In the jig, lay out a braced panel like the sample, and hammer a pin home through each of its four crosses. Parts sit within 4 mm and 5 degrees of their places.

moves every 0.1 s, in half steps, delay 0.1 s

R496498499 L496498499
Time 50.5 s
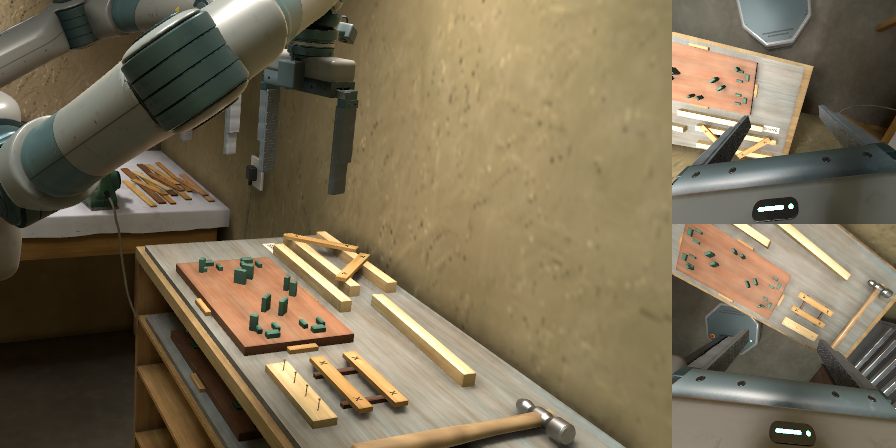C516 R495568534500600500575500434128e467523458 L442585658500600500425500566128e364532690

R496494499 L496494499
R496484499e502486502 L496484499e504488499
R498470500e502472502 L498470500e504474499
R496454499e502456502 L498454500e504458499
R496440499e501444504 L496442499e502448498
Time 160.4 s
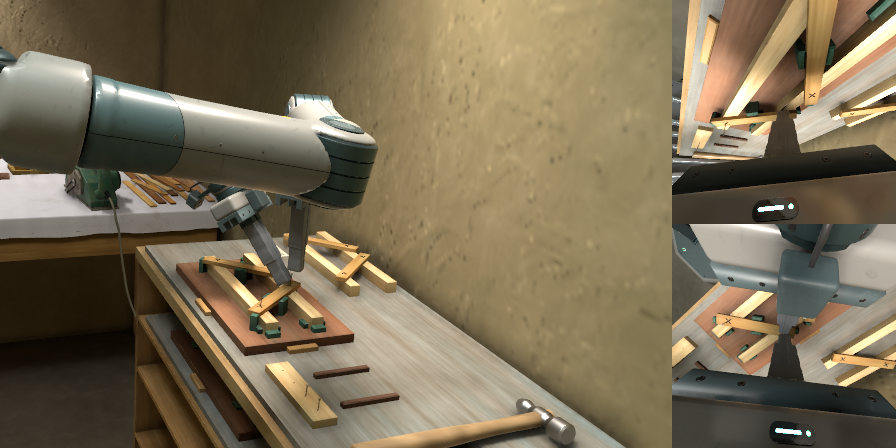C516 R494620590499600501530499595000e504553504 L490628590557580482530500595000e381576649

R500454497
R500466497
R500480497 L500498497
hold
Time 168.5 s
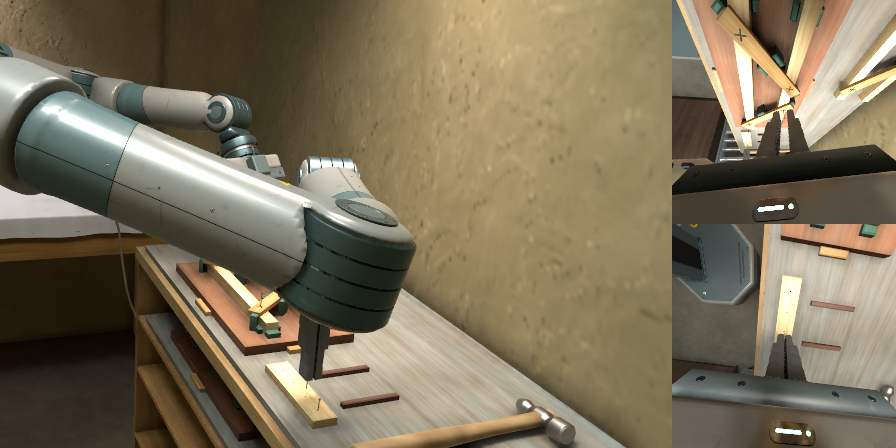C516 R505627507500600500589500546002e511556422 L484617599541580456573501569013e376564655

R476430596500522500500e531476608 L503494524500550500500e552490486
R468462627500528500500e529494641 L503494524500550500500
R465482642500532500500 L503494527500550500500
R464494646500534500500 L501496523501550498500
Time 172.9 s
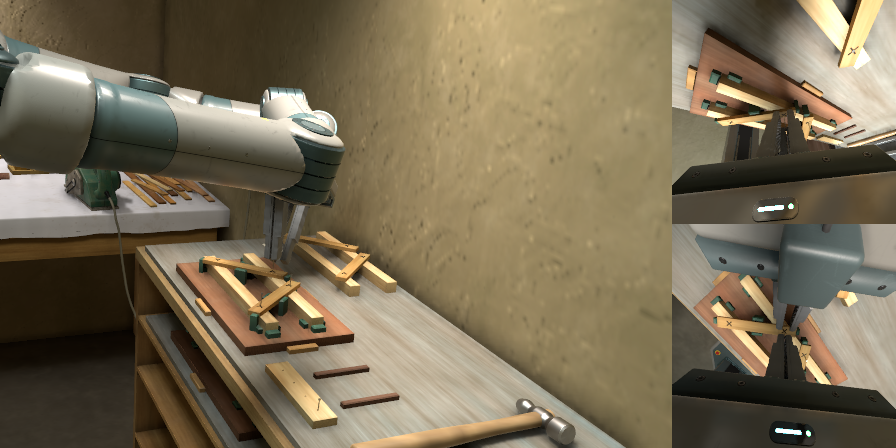C516 R483621603500600500595500470002e494557519 L485625609482580443595500470013e412562637

L495504487
L497502490
hold
hold
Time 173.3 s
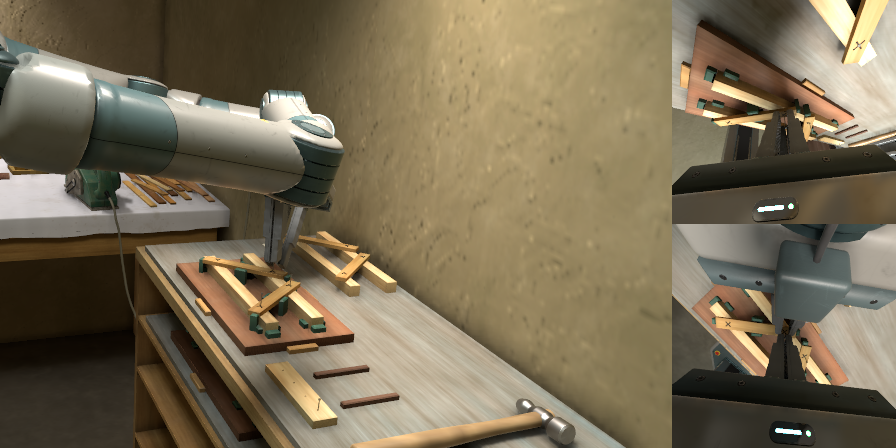C516 R483622603500600500595500470002e494557519 L484626607482580443595500469013e411563637

L500498497500500500487
hold
hold
hold
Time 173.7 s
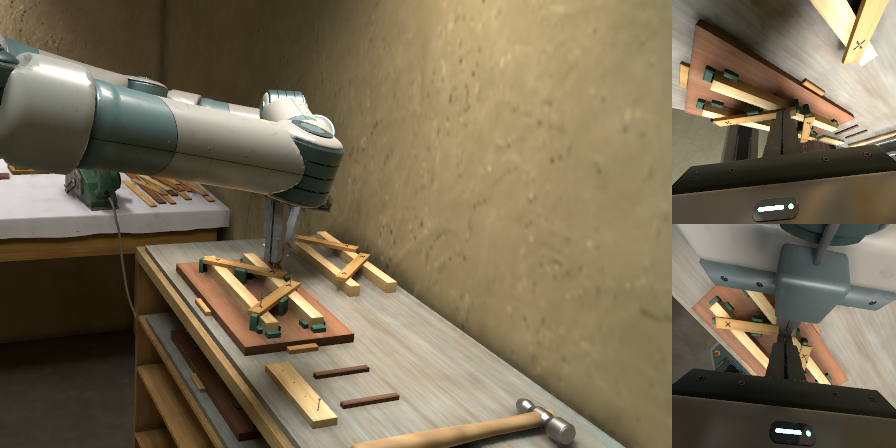C516 R483622603500600500595500470002e494557519 L484626607482580443595500469000e411563637

hold
L498498496
L498500496
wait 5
R500496497500500500510
hold
hold
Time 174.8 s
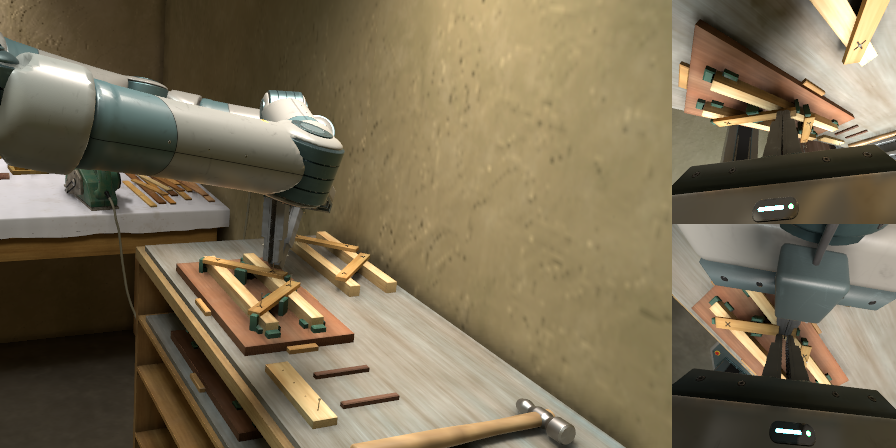C516 R483622603500600500595500470012e494557519 L484627607482580442595500470000e411564637

hold
R498496496
R498490496
R500486497
R501484498503500500500e502488504
R500486500
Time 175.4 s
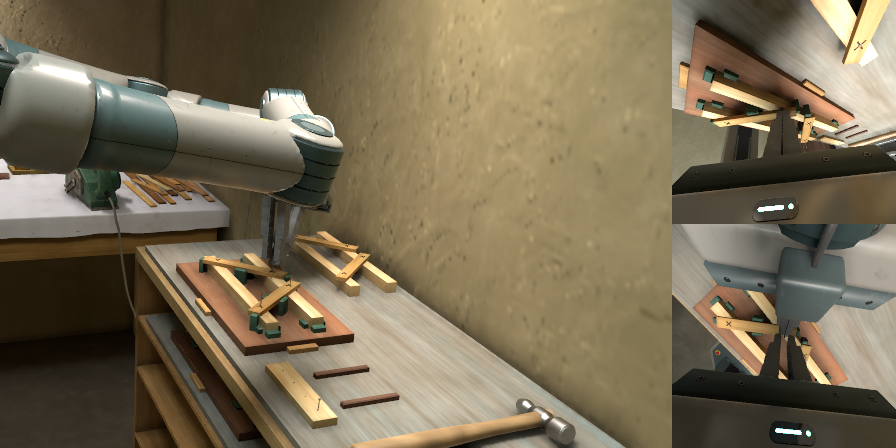C516 R483621603500600500595500470012e494557519 L484627607482580442595500470000e411564637

hold
hold
hold
R500498497500500500488
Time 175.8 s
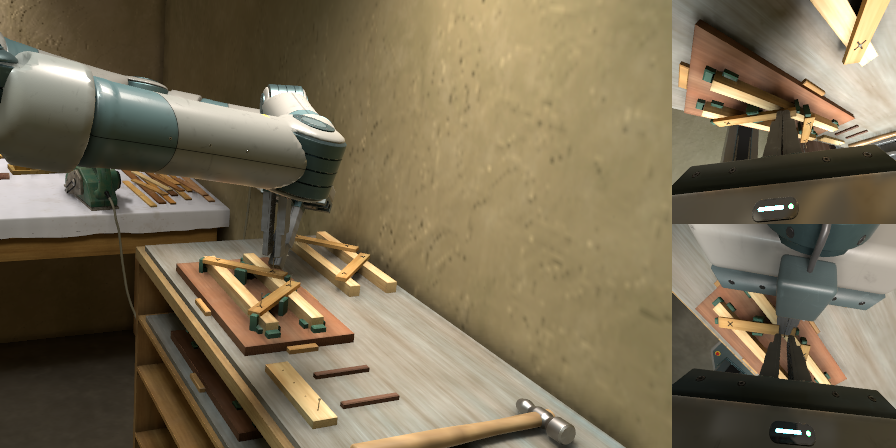C516 R483620604500600501595500470012e494555519 L484627607482580443595500470000e411564637

hold
hold
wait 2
R500502497
R500506497
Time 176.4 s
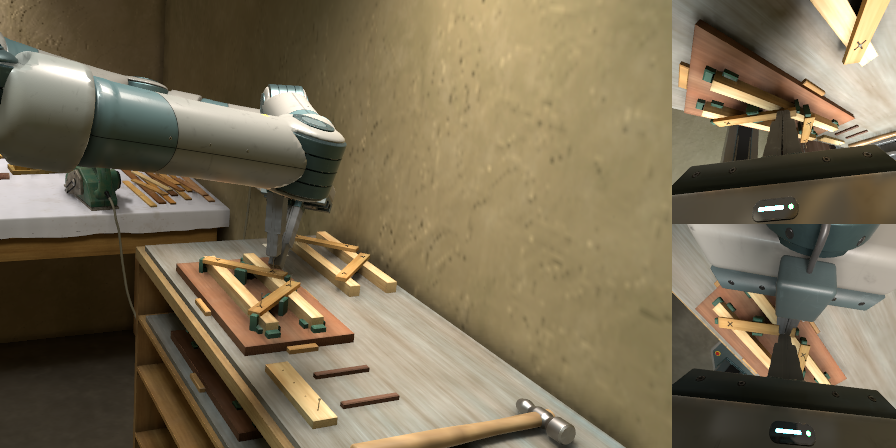C516 R483620604500600501595500470000e494555519 L484627607482580443595500470000e411564637

R498510496
R498512496
R499510494
R499508494
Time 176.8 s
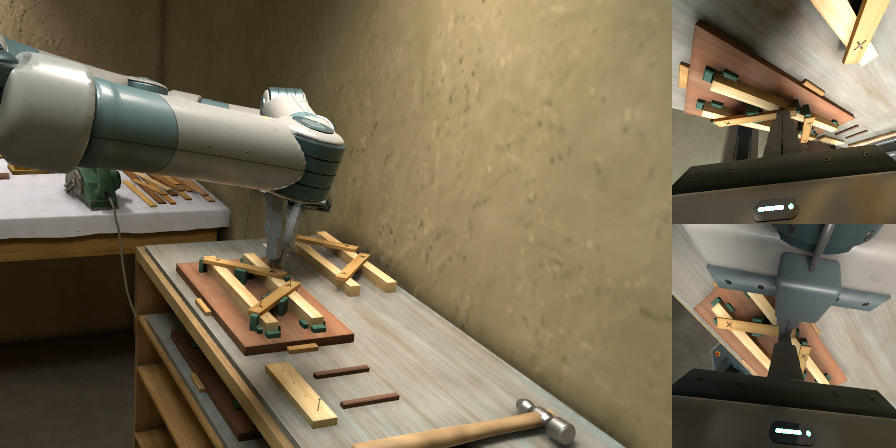C516 R483621604500600501595500470000e494556519 L484627607482580443595500470000e411564637

hold
hold
L500498497
hold
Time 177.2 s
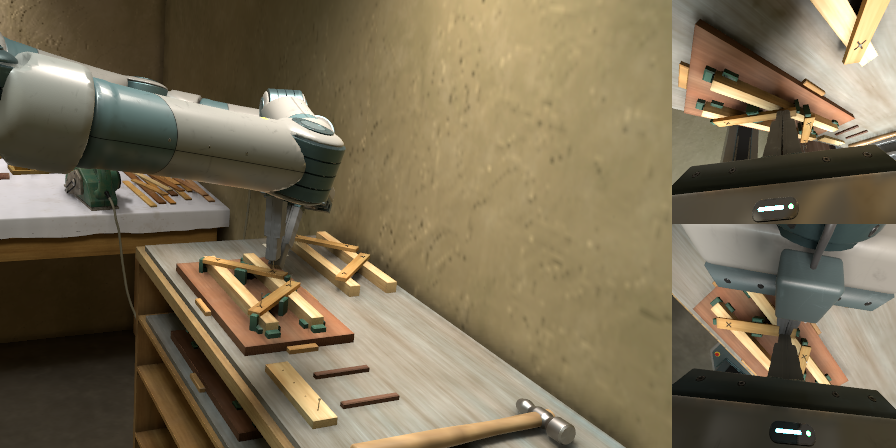C516 R483622604500600501595500470000e494556518 L484627607482580443595500470000e411564637

hold
R501510496
R499514494
R500520493 L500500497
R500524493
R500528493
R500532493
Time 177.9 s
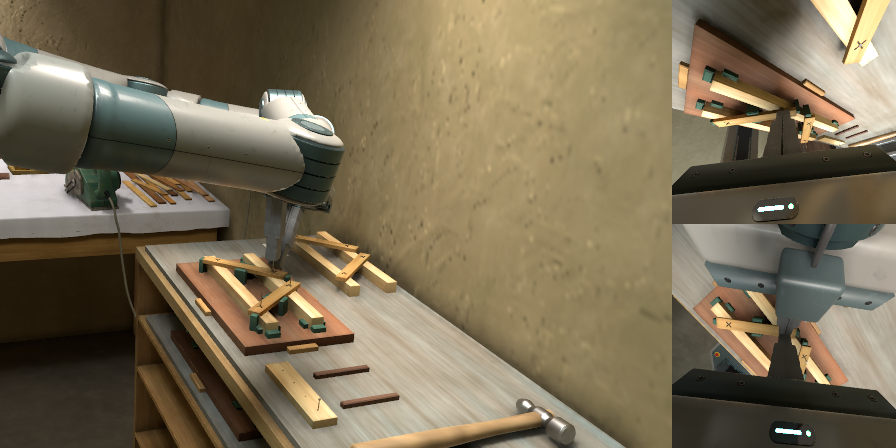C516 R483622603500600501595500470000e494557518 L484627607482580443595500470000e412564637

hold
L501500498500500500500
hold
hold
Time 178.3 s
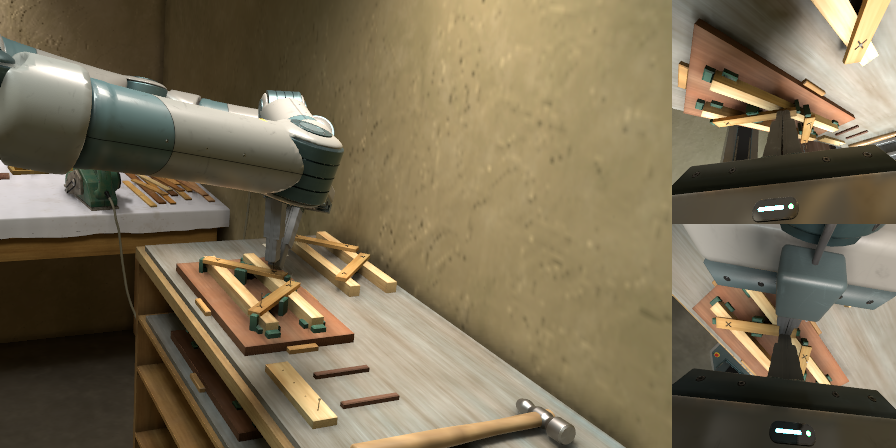C516 R483622603500600502595500470000e494557518 L484627607482580443595500470000e412564637

hold
hold
L500500500
L502502501
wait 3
R500532493
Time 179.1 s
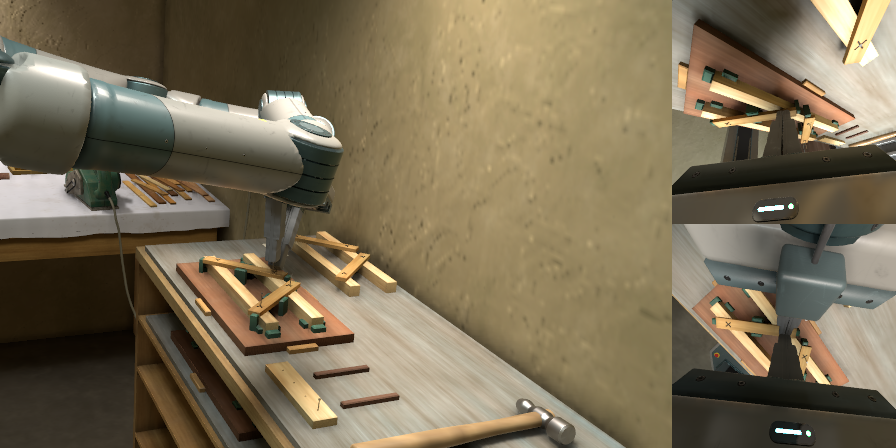C516 R483622603501600502595500470000e494557518 L484627607482580443595500469000e412564637

R500536493 L502502501
R500542493
R500546493 L502504501
R500548493
R501550491
R501550491
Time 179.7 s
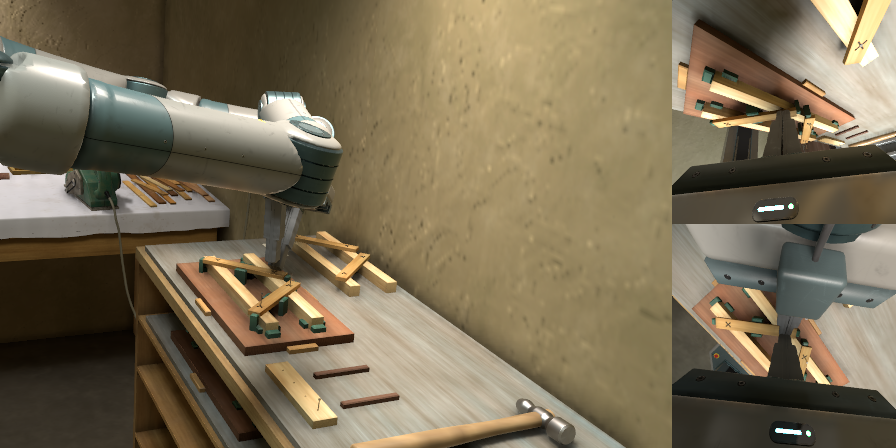C516 R483623603501600503595500470000e494558518 L484627607482580443595500470000e412564636

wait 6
L502502501
hold
hold
R500544493 L503500502
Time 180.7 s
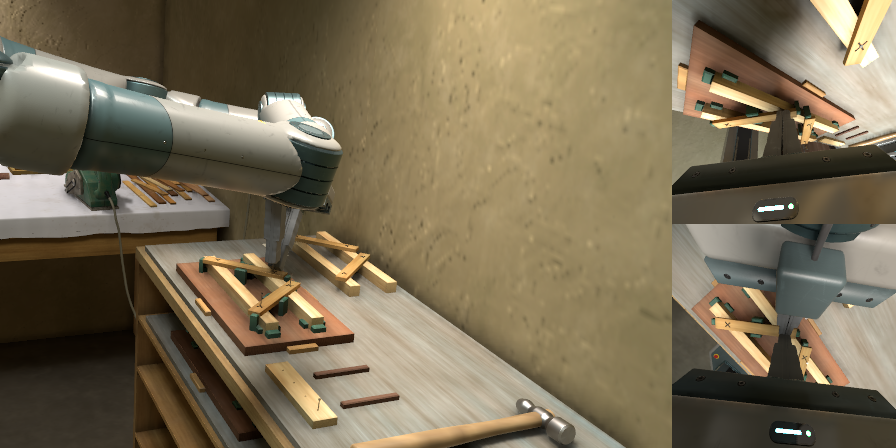C516 R483623603501600503595500470000e494558518 L484628607482580443595500470000e412564636

R500540493
R501530496
R500518497
R500502497
R500482500 L502500501501498498516
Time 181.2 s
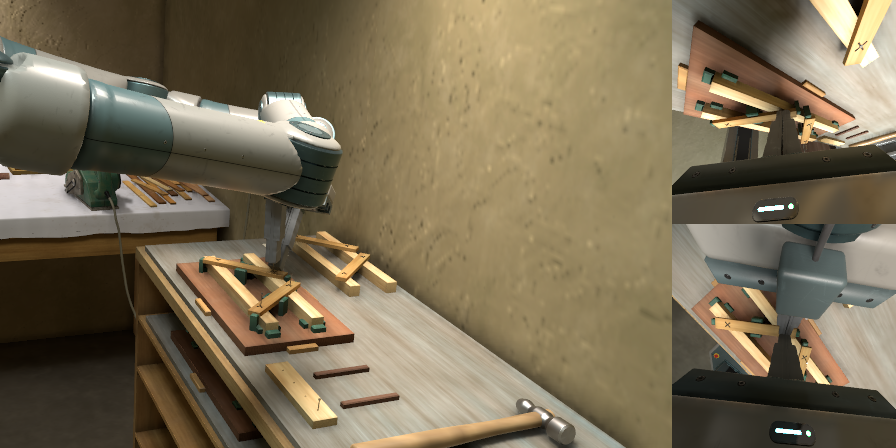C516 R483623603501600502595500470000e494558518 L484628607481580443595500469000e413564636

R498460499
R498440499
R496438495e505462503
R496452495
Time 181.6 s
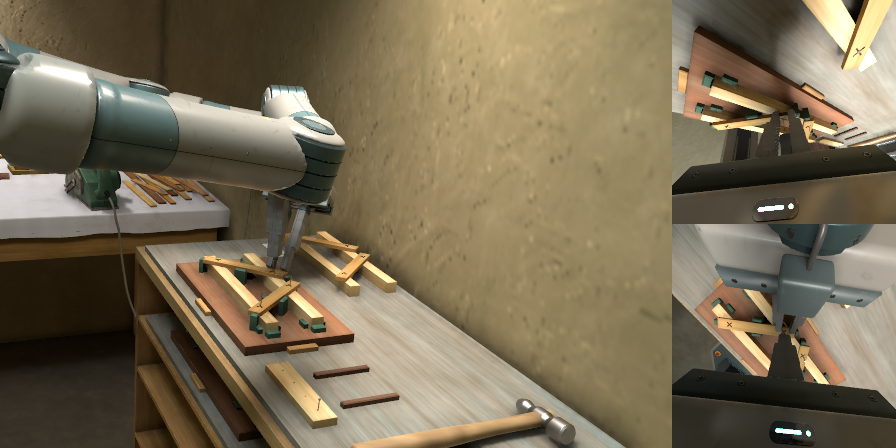C516 R483619604500600501595500470000e494555519 L485628608482580442595500470016e412564637

R499470494 L498494499
L503492507
L506484516
L508476523
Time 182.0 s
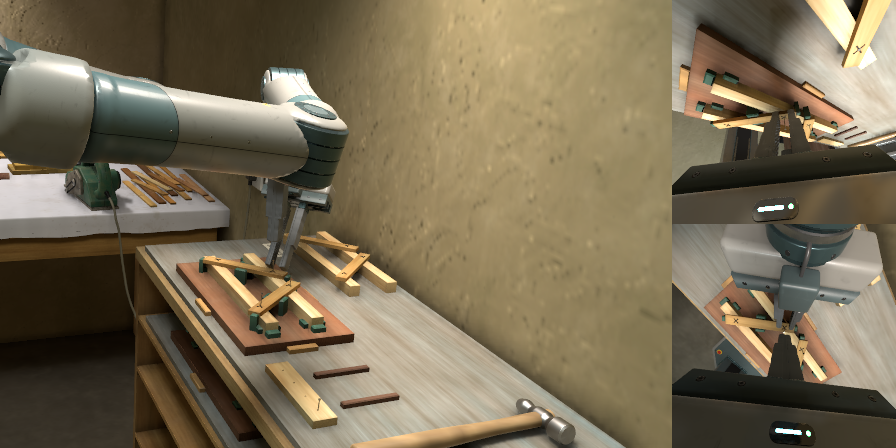C516 R483613604500600501595500470000e495551519 L484627608482580443595500470016e412564637

L507476522
L503480517
L500488510
hold
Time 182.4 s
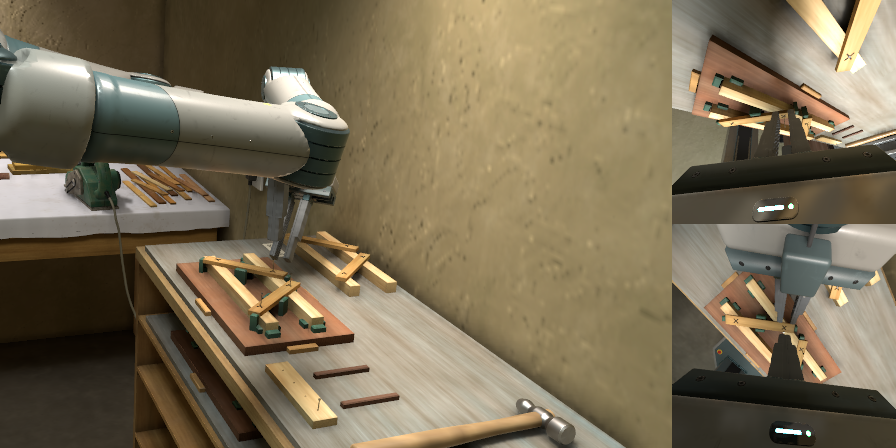C516 R483612604500600501595500470000e495551519 L486624612482580443595500470016e413561637

hold
L500498497
hold
hold
hold
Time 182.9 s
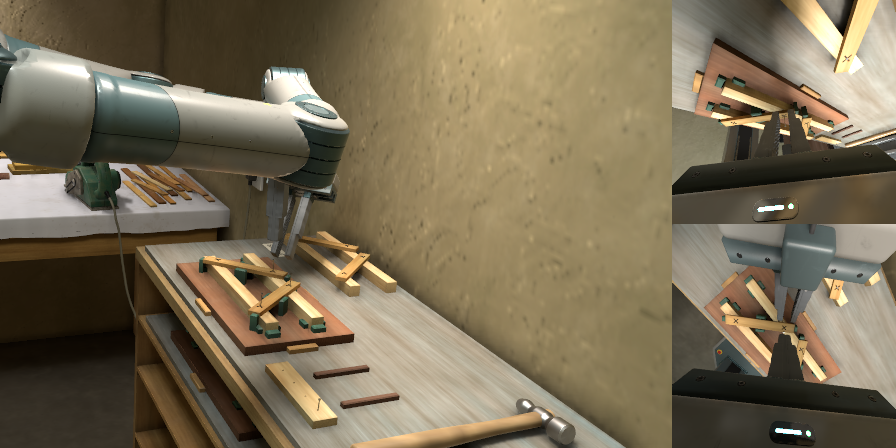C516 R483612604500600501595500470000e495551519 L486623612482580443595500470016e414561636

L498498496
L496498492
L496496492
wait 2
L498498496
hold
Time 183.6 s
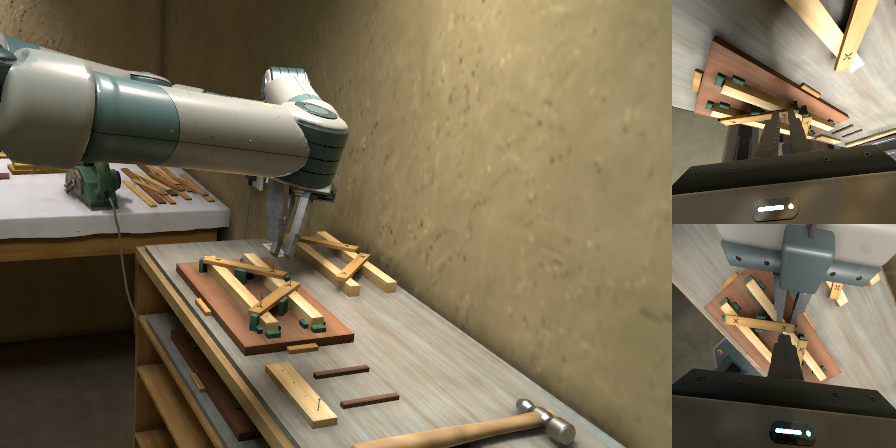C516 R483613604500600501595500470000e495551519 L486623612482580443595500470016e413561637

hold
R502500484500498500514
R506500467500494500500
R515500434500488500500
R523500406500480500500
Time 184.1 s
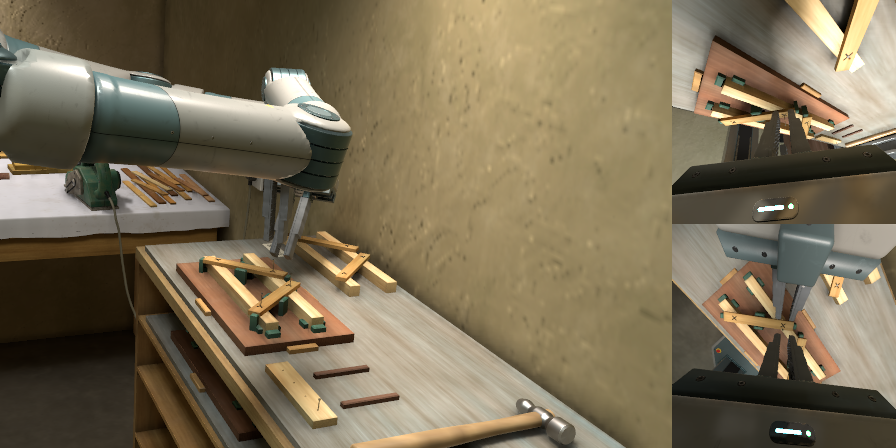C516 R484613601500600501596500471014e496551517 L486623612482580443595499470016e413561637

R530500379500474500500
R533502361500472500500
R534502352499470502500e561508367
R534502350499468502500e554504362
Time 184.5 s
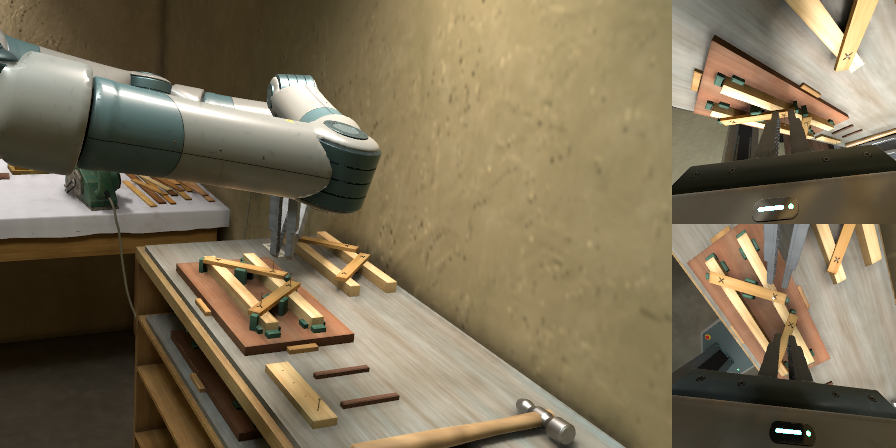C516 R488613583501600501599500485014e505554502 L486623612482580443595500470016e413561637

R536500349499468502500e547500359
R535500348499468502500e538500357
R535502348497468500500e531498353
R535502348497468500500
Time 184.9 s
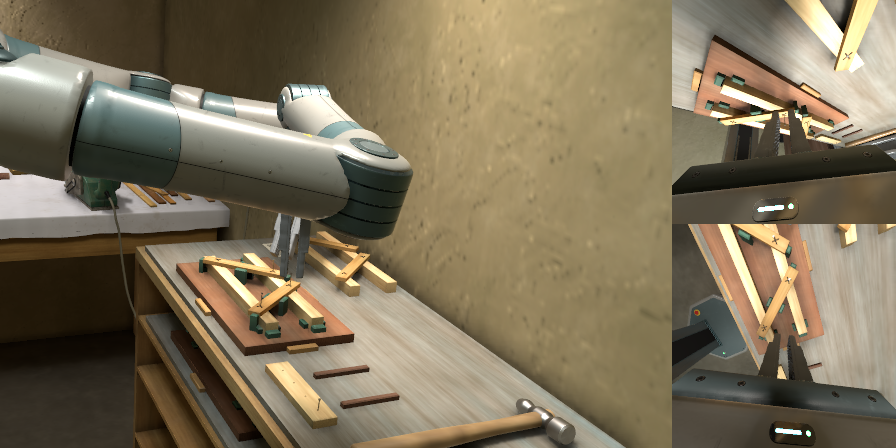C516 R494613559500600501600500502014e513554479 L486623612482580443595500470016e413561637

R536502349497468500500
R536502349497470500500
R535502351498470499500
R534502350500470500500
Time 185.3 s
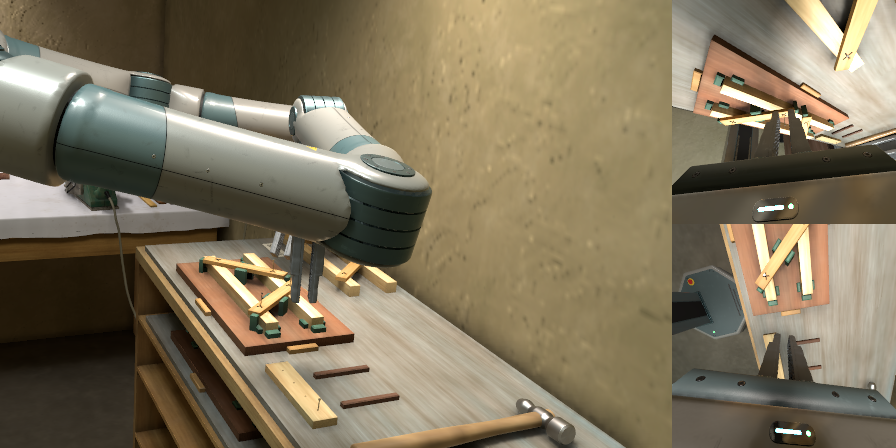C516 R501614536500600501598500519014e516553455 L486623612482580443595500470016e413561637

R535502351500468500500
R534504352497468500500
R532514358497470500500
R529530373497474500500
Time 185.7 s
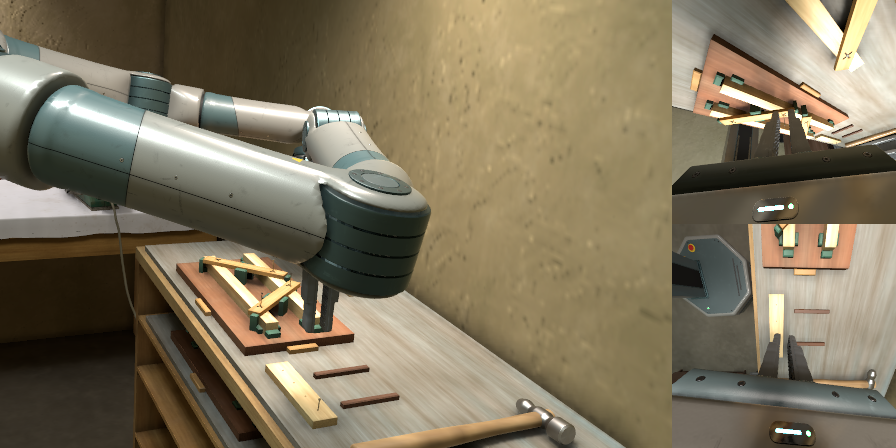C516 R506615512500600501593500536014e514552430 L486623611482580443595500470016e413561637

R520552406498480499500e467506412
R511568444e478516452
R503564475
R500550493500498500500
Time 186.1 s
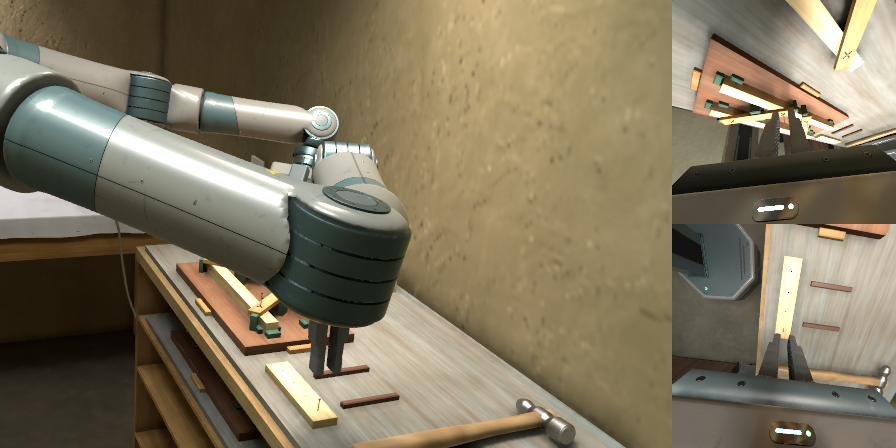C516 R510623498500600501589500546014e508552413 L486623611482580443595500470016e413561637

R498528499
hold
hold
hold
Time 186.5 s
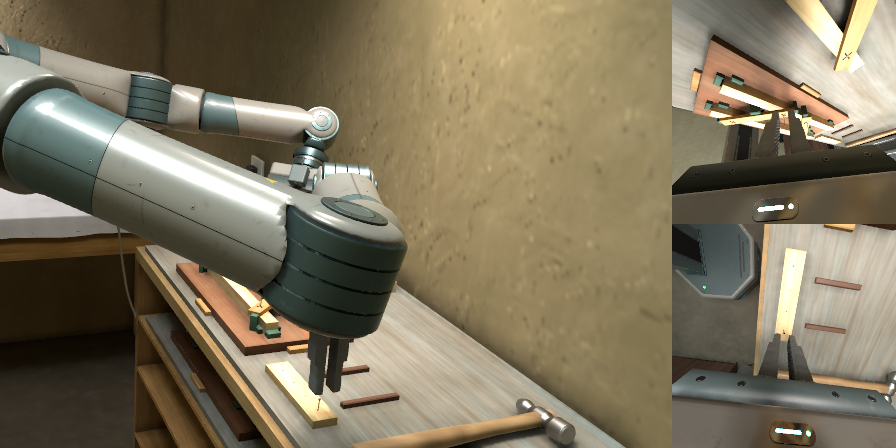C516 R510628497500600500589500546014e507554412 L486623612482580443595500470016e413561637

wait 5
R496498502
R497498505
hold
hold
